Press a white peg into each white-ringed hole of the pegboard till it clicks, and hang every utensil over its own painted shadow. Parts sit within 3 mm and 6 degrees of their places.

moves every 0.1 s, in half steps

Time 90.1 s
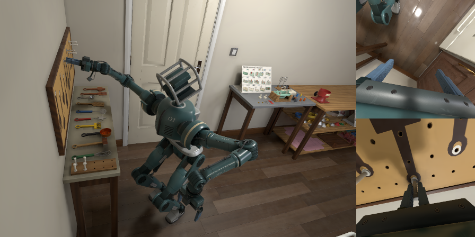C533 R351622558408476468533500405012e425678633 L546728404500600499565499424110e608656443

R467510491
R476510493
R489508498
R502506502
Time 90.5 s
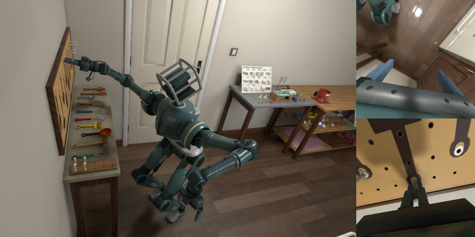C533 R351622558408475468532500405011e425678633 L546728404500600499565499424110e608656443

R505504503
hold
hold
R502500500500500500517
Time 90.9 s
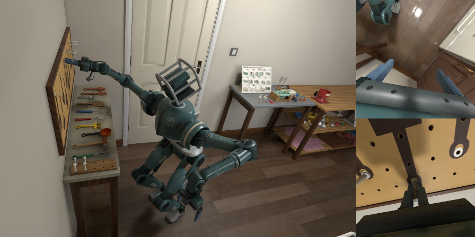C533 R351623558408477468532500405011e425678633 L546728403501600499565499424110e608656443

R500500500
R498500500
hold
hold
